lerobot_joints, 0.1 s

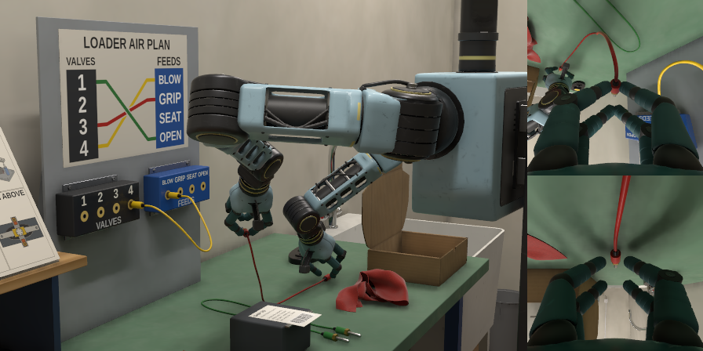R joints 75 27 -116 66 55 -85 48, 538 -344 936, 8 -69 -72, 99 12 -1, 21, tips 18 -19 131, 19 19 131, -19 19 131, -19 -19 131. L joints 98 39 -114 112 52 -34 -37, 527 15 1108, 51 -49 -71, 70 72 0, 7, tips 18 12 130, 19 -12 130, -19 -6 130, -19 4 130. Torso joints 862. Base. Camera -412 1306 1444, 56 -81 -15, -82 -57 0
{"right_j1.pos": 74.7, "right_j2.pos": 26.7, "right_j3.pos": -116.0, "right_j4.pos": 65.8, "right_j5.pos": 55.3, "right_j6.pos": -85.1, "right_j7.pos": 48.0, "right_grip.pos": 19, "right_thumb_x.pos": 18.5, "right_thumb_y.pos": -18.8, "right_thumb_z.pos": 131.0, "right_index_x.pos": 18.6, "right_index_y.pos": 18.8, "right_index_z.pos": 131.1, "right_middle_x.pos": -18.6, "right_middle_y.pos": 18.8, "right_middle_z.pos": 131.2, "right_ring_x.pos": -18.6, "right_ring_y.pos": -18.9, "right_ring_z.pos": 131.0, "left_j1.pos": 97.9, "left_j2.pos": 38.8, "left_j3.pos": -114.1, "left_j4.pos": 112.5, "left_j5.pos": 51.6, "left_j6.pos": -34.4, "left_j7.pos": -37.3, "left_grip.pos": 7, "left_thumb_x.pos": 17.9, "left_thumb_y.pos": 12.2, "left_thumb_z.pos": 130.4, "left_index_x.pos": 18.6, "left_index_y.pos": -11.5, "left_index_z.pos": 130.1, "left_middle_x.pos": -18.6, "left_middle_y.pos": -6.3, "left_middle_z.pos": 130.1, "left_ring_x.pos": -18.6, "left_ring_y.pos": 4.4, "left_ring_z.pos": 130.4, "t1.pos": 862.4, "forward.pos": 0.0, "left.pos": 0.0, "turn_left.pos": 0.0}

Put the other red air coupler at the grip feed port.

{"right_j1.pos": 72.0, "right_j2.pos": 24.6, "right_j3.pos": -116.2, "right_j4.pos": 61.1, "right_j5.pos": 54.3, "right_j6.pos": -82.8, "right_j7.pos": 47.7, "right_grip.pos": 11, "right_thumb_x.pos": 18.5, "right_thumb_y.pos": -14.5, "right_thumb_z.pos": 131.0, "right_index_x.pos": 18.6, "right_index_y.pos": 14.3, "right_index_z.pos": 131.1, "right_middle_x.pos": -18.6, "right_middle_y.pos": 14.2, "right_middle_z.pos": 131.2, "right_ring_x.pos": -18.6, "right_ring_y.pos": -14.4, "right_ring_z.pos": 131.0, "left_j1.pos": 97.9, "left_j2.pos": 38.6, "left_j3.pos": -114.1, "left_j4.pos": 112.3, "left_j5.pos": 51.8, "left_j6.pos": -34.3, "left_j7.pos": -37.4, "left_grip.pos": 0, "left_thumb_x.pos": 17.7, "left_thumb_y.pos": 2.6, "left_thumb_z.pos": 126.9, "left_index_x.pos": 21.6, "left_index_y.pos": 5.0, "left_index_z.pos": 121.5, "left_middle_x.pos": -18.6, "left_middle_y.pos": 8.4, "left_middle_z.pos": 122.2, "left_ring_x.pos": -18.6, "left_ring_y.pos": -10.9, "left_ring_z.pos": 121.6, "t1.pos": 862.4, "forward.pos": 0.0, "left.pos": 0.0, "turn_left.pos": 0.0}
